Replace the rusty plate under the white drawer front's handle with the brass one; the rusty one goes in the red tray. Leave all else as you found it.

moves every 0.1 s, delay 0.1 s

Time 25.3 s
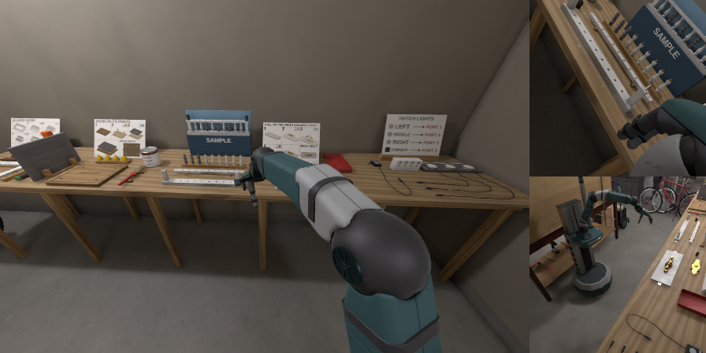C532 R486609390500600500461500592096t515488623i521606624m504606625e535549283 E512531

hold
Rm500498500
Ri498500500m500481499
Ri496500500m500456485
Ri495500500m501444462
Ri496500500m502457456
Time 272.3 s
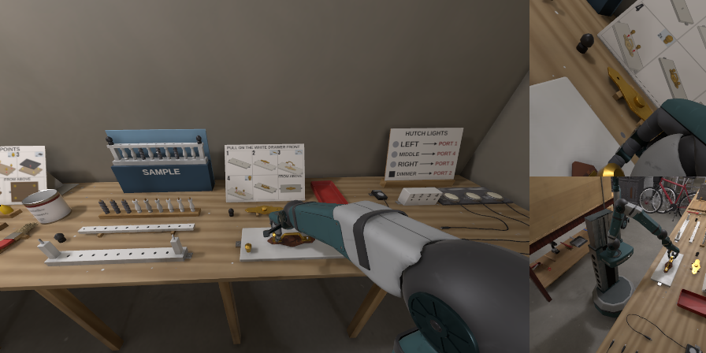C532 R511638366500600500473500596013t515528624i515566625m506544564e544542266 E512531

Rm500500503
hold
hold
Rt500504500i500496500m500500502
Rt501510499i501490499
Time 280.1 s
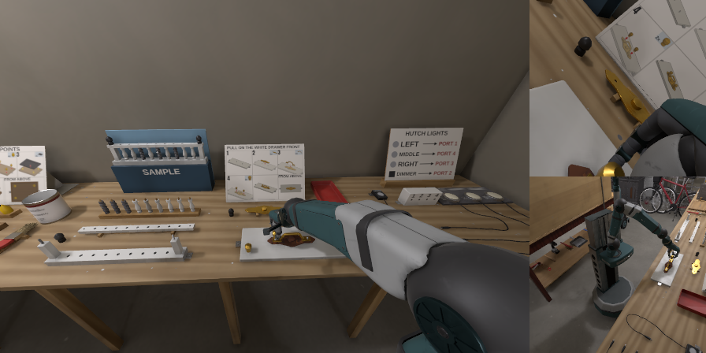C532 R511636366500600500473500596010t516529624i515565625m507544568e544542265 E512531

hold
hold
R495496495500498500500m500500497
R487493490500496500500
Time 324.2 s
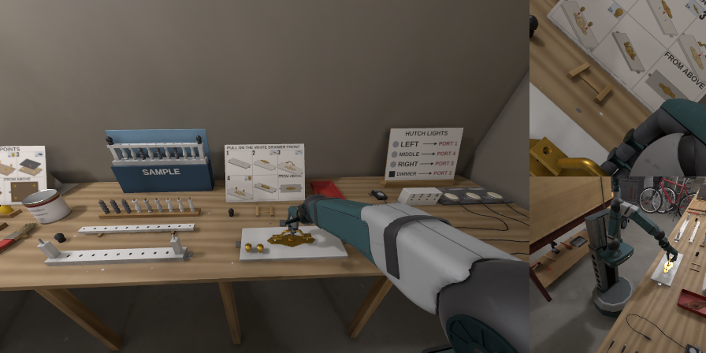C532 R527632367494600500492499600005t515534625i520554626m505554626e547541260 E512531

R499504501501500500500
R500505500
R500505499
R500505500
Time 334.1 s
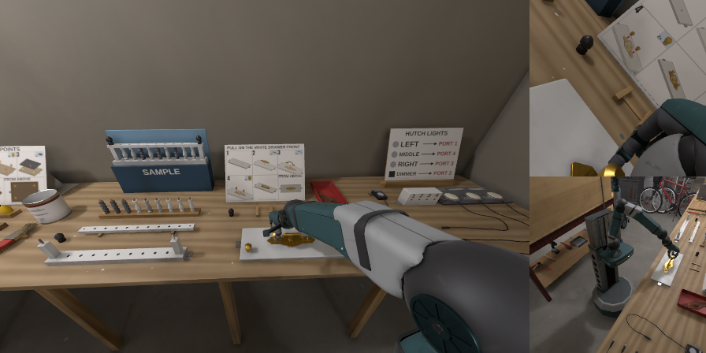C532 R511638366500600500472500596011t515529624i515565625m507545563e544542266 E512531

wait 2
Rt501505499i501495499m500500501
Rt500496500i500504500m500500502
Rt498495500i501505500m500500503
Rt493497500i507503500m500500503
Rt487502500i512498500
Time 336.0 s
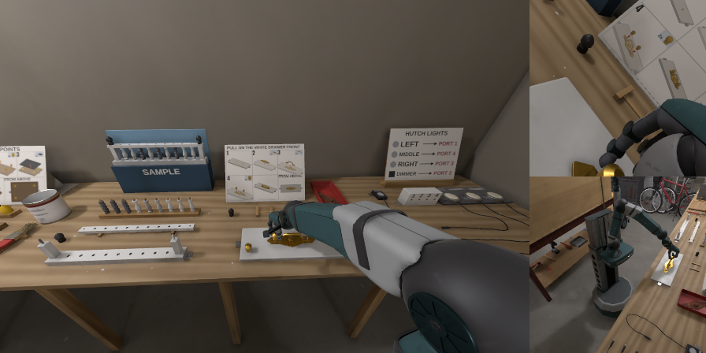C532 R511638367500600500472500596008t507530625i523561625m506545569e544542266 E512531

Rt510513496
Rt509513496i497490497
Rt504500499i498502500
Rt502497499i498505500
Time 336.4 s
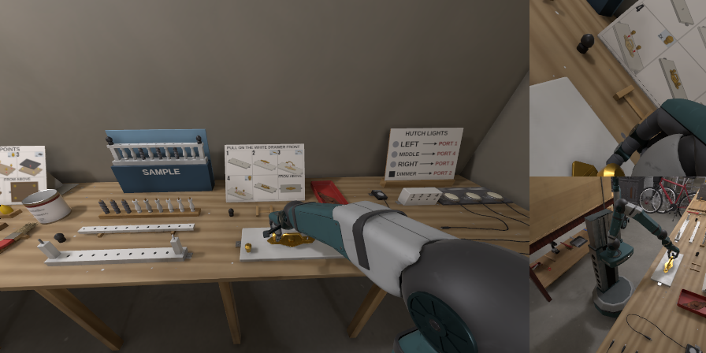C532 R511639366500600500472500596011t514528624i515564625m507545569e544542266 E512531

Rt501496500i500505500
Rt496498500i504503500
Rt490501500i510500500
Rt485506500i514495500
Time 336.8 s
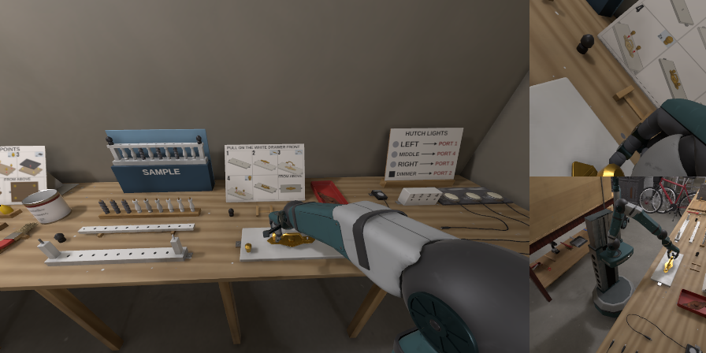C532 R511638367500600500472500596017t513525624i517569625m507545569e544542266 E512531

Rt487508500i513493500
Rt494509500i506492500
Rt503511500i498490499
Rt509512499i494488497
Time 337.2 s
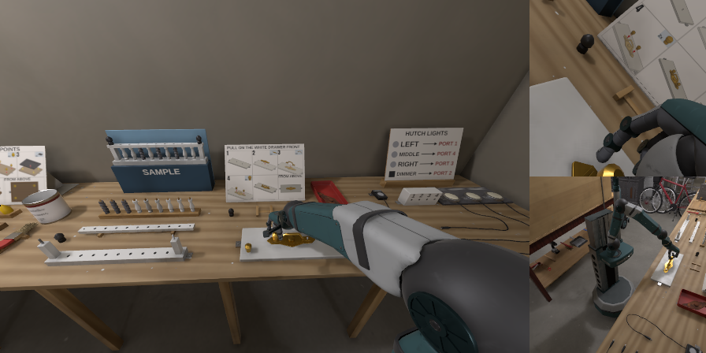C532 R511638367500600500472500596004t500533624i530560625m507545569e544542266 E512531

Rt511508499i494491497
hold
Rt511507499i495493497
Rt511508498i495494497
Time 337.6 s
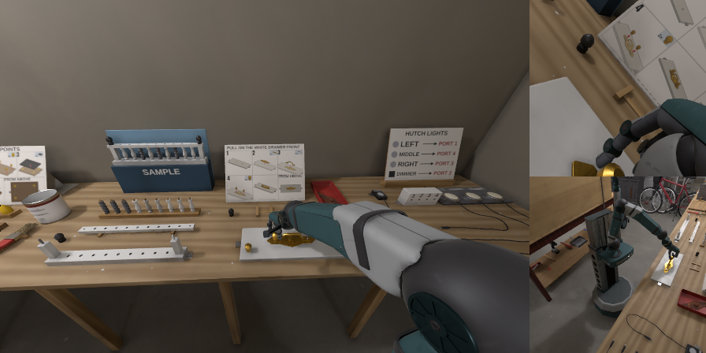C532 R511638366500600500472500596003t502533624i528558625m507545569e544542266 E512531

Rt512508498i494493497
Rt512509497i493493497
Rt512510497i493492497
Rt512512497
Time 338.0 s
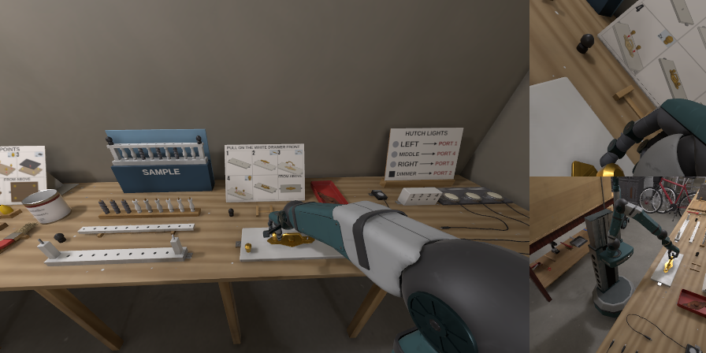C532 R511639367500600500472500596009t507530625i522562625m507545569e544542266 E512531

Ri496490497
Rt505501500i497502500
Rt503498499i498504500
Rt502496499i500506500
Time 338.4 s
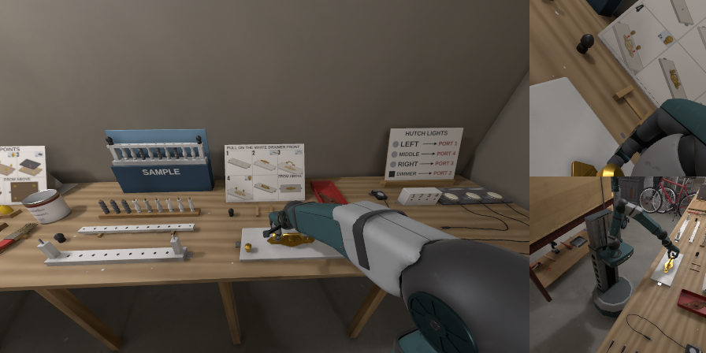C532 R511639367500600500472500596012t513528625i515565625m507545569e544542266 E512531

Rt499497499i502504499
Rt493500500i508501500
Rt487504500i513496500
Rt485507500i514493500
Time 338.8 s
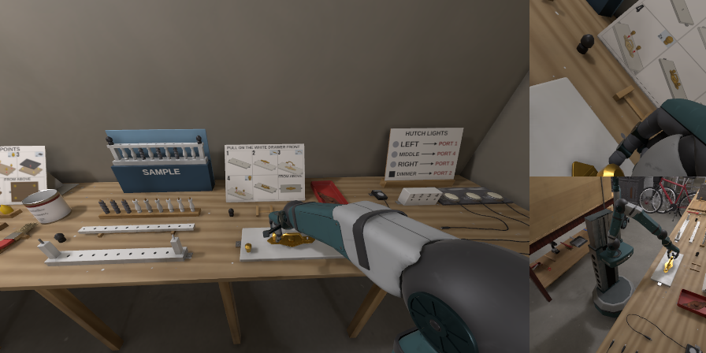C532 R511638367500600500472500596017t511525624i520569625m507545569e544542266 E512531

Rt491508500i509492500
Rt499510500i501491499
Rt507512499i495489498
Rt510512499i493488497
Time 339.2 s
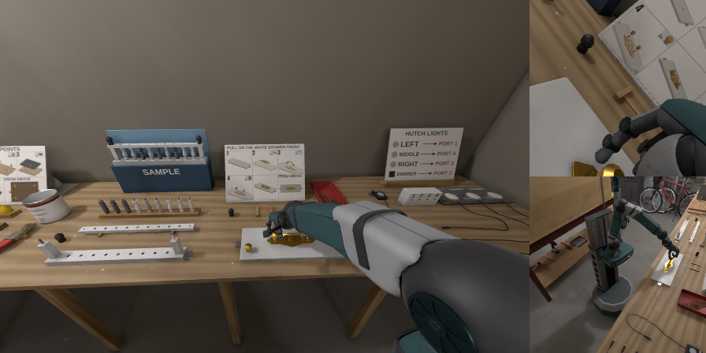C532 R511639366500600500472500596002t500534624i529558625m506545569e544542266 E512531

Rt511508500i495493498
Rt511507499
Rt511507498i495494497
Rt512508498i494494497
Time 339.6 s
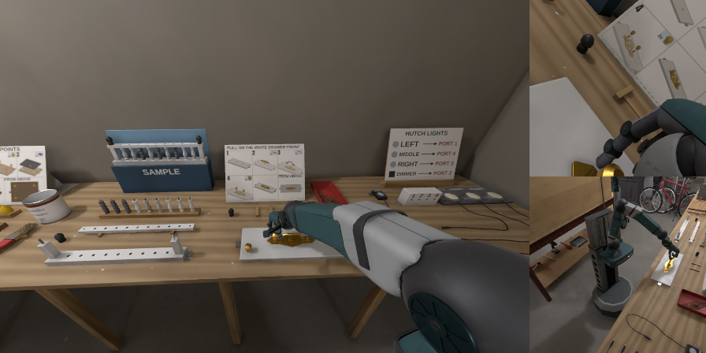C532 R511638367500600500472500596004t503533625i527559625m506545569e544542266 E512531

Rt512509497i493493496
Rt513510497i494493497
Ri495491497
Rt511512497i496491497
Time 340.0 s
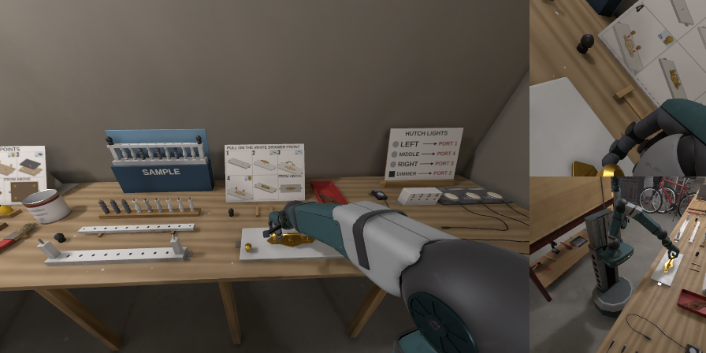C532 R511639366500600500472500596009t509529625i520563625m506545569e544542266 E512531

hold
Rt504499500i497503500
Rt503496499i499505500
Rt501496499i500505500
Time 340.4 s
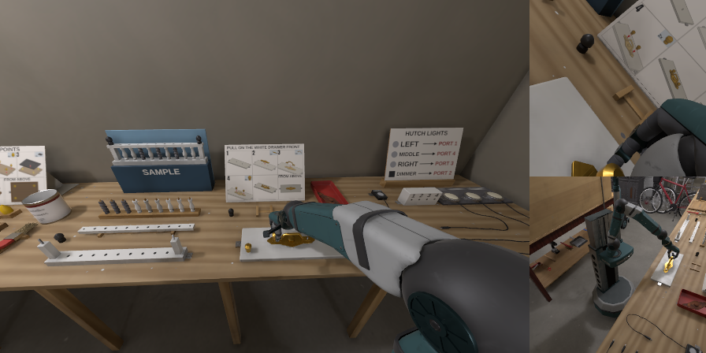C532 R511639367500600500472500596013t514527625i515565625m507545569e544542266 E512531

Rt495498500i505503500
Rt488502500i511499500
Rt485506500i514494500
Rt488509500i511492500
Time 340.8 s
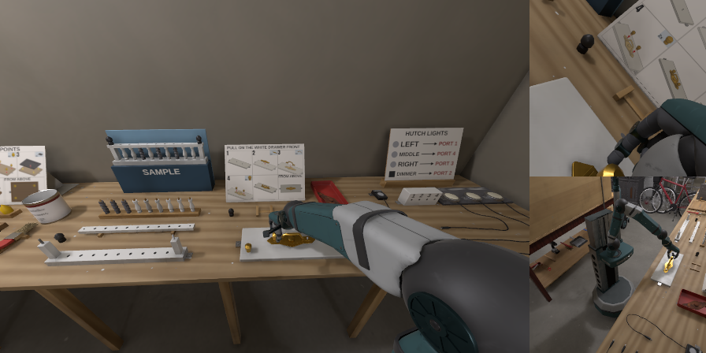C532 R511638367500600500472500596016t507525625i523568625m506545569e544542266 E512531

Rt496509500i504492499
Rt505511499i497490498
Rt510513499i494488497
Rt511508499i495492498
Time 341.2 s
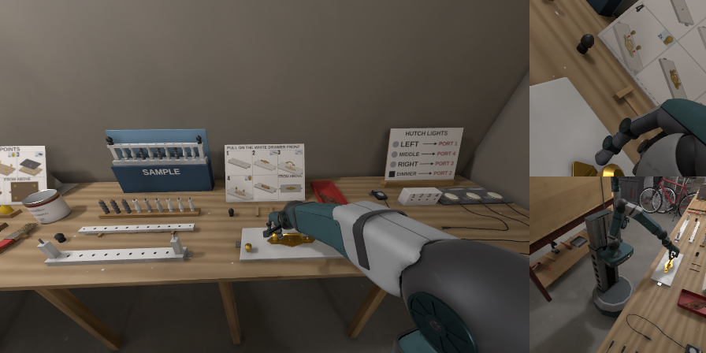C532 R511639366500600500472500596002t500534625i529558625m506545569e544542266 E512531

hold
Rt511507498i495494497
Rt511508498i494494497
Rt512508498i494493497
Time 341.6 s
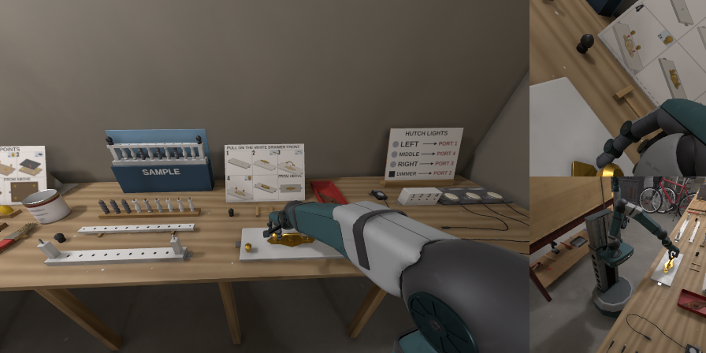C532 R511639367500600500472500596004t503533624i526559625m507545569e544542266 E512531

Rt513509497i494493497
Rt513511497i495492497
Ri495491497
Rt510513497
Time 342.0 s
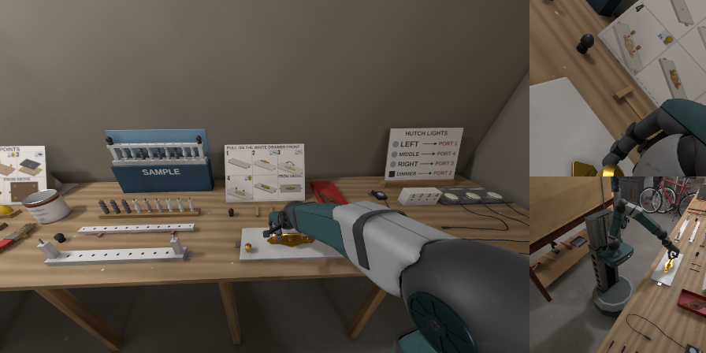C532 R511639367500600500472500596010t509529625i519563625m506545569e544542266 E512531

Rt505500500i496502500
Rt504497499i498505499
Rt503496499i499506500
Rt498498499i503504500
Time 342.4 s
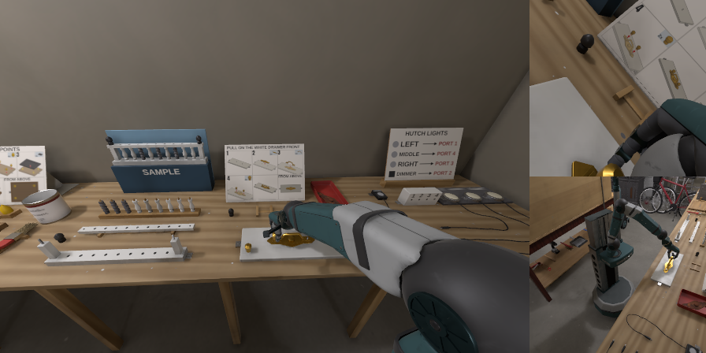C532 R511638366500600500472500596014t514526625i515566625m507545569e544542266 E512531

Rt491500500i509500500
Rt486505500i514495500
Rt486508500i514493500
Rt492509500i507492500
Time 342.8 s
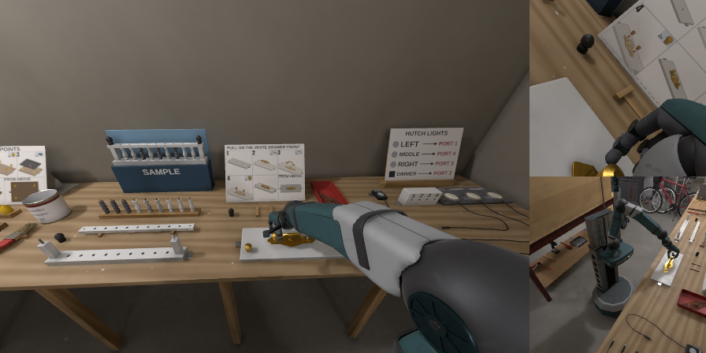C532 R511638367500600500472500596014t505527624i526566625m506545569e544542266 E512531

Rt501510500i499491499
Rt508512499i494488497
Rt510512499i494489497
Rt510508499i495493497
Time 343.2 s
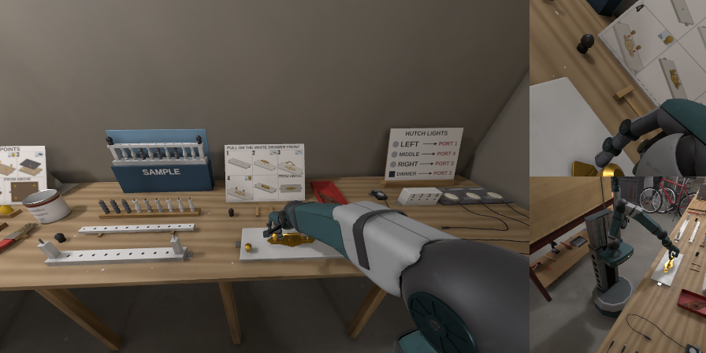C532 R511639366500600500472500596002t501535624i528558625m506545569e544542266 E512531

Rt511507499
Rt512507498i495494497
Rt512508498i494493497
Rt512509497i493493497
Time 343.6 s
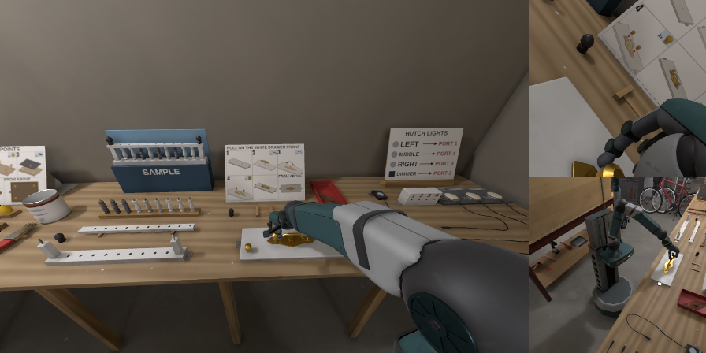C532 R511639366500600500472500596005t504532625i526560625m506545569e544542266 E512531

Rt513510497i494492497
Ri495491497
Rt511512497i496490497
Rt509513496
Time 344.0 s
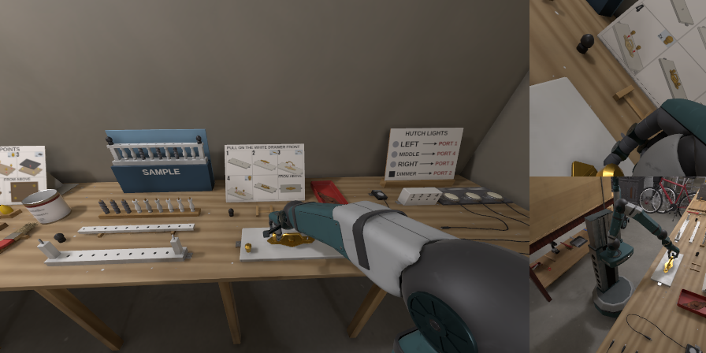C532 R511639367500600500472500596010t511529625i518563625m506545569e544542266 E512531

Rt504499500i498503500
Rt502496499i499506499
Rt500497500i502505500
Rt494499500i507503500
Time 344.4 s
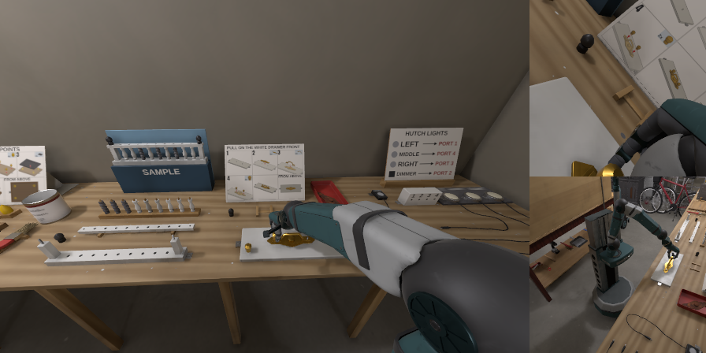C532 R511638367500600500472500596015t515526624i515567625m507545569e544542266 E512531

Rt488503500i512498500
Rt485507500i514494500
Rt489508500i510492500
Rt498509499i503491499
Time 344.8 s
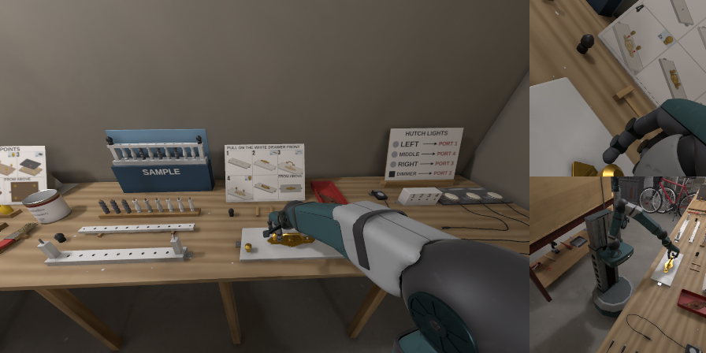C532 R511638367500600500472500596012t502528625i529565625m506545569e544542266 E512531

Rt506512499i496489498
Rt510512498i493488497
Rt511508500i495492498
Rt510507499i495493497
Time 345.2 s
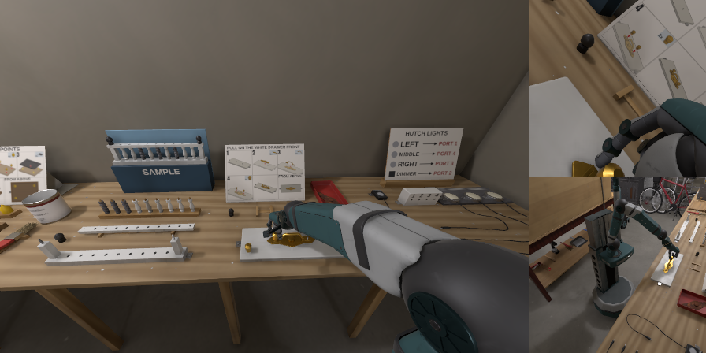C532 R511639366500600500472500596002t501535624i528558625m506545569e544542266 E512531

Rt511507499i495494497
Rt511508498i494494497
Rt512509497i494493497
Rt513510497i494493497
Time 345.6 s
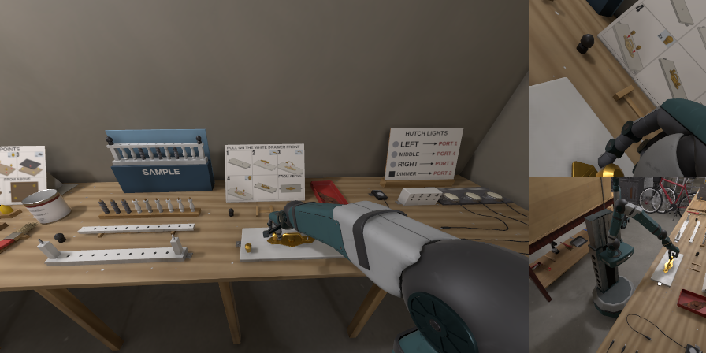C532 R511639366500600500472500596007t505531625i524561625m506545569e544542266 E512531

Rt512511497i494492497
Rt511512497
Rt510513496i497490497
Rt505500499i498502500
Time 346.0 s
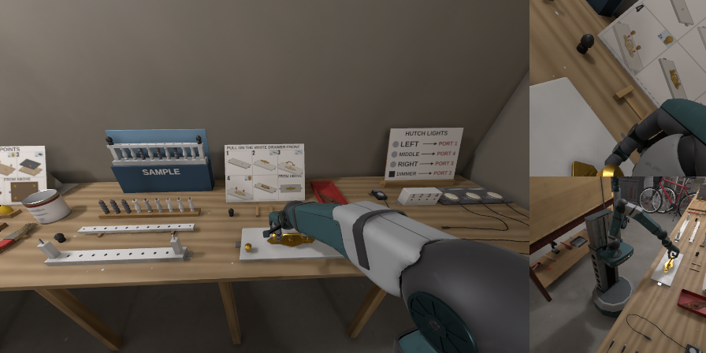C532 R511639367500600500472500596011t511528625i517563625m507545569e544542266 E512531

Rt503497499i498505500
Rt502497500i500505500
Rt496498500i504503500
Rt490501500i510500500
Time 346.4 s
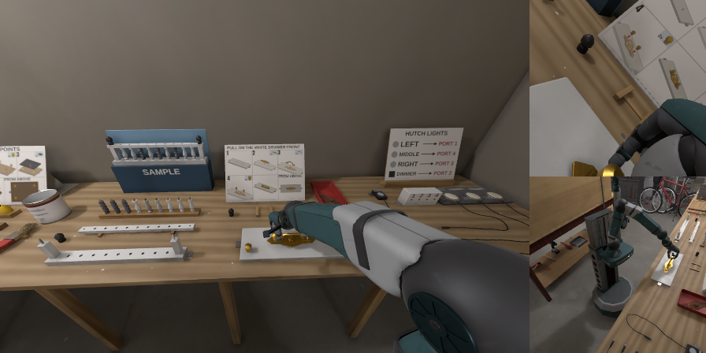C532 R511638367500600500472500596016t515525624i516568625m507545569e544542266 E512531

Rt485505500i514495500
Rt487508500i513493500
Rt494509499i506492499
Rt503511499i498490498
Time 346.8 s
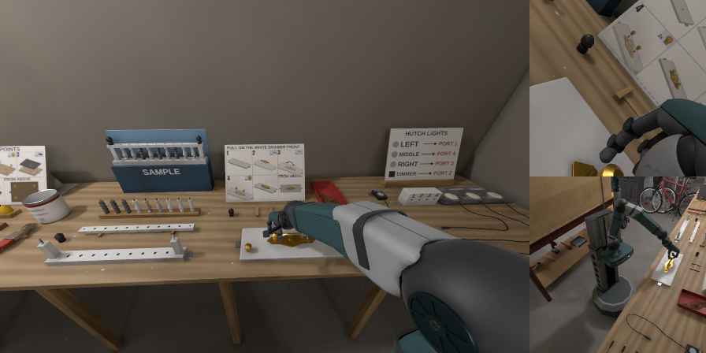C532 R511638367500600500472500596009t500530625i531563626m506545569e544542266 E512531

Rt509512499i493488497
Rt511508500
Ri495493498
Rt511507499
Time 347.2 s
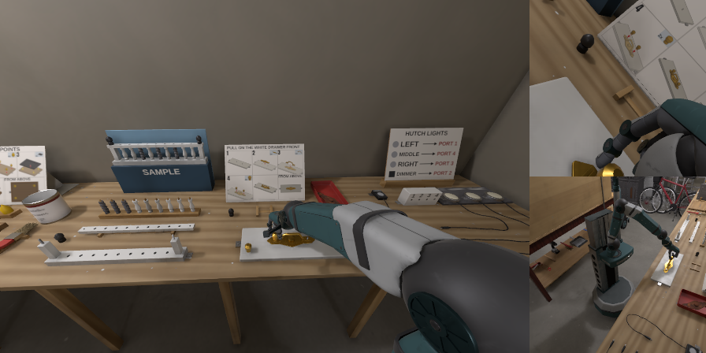C532 R511638367500600500472500596002t501534625i528558625m506545569e544542266 E512531

Rt511508498i495494497
Rt512508498i494493497
Rt513509497i494493496
Rt513510497i494492497
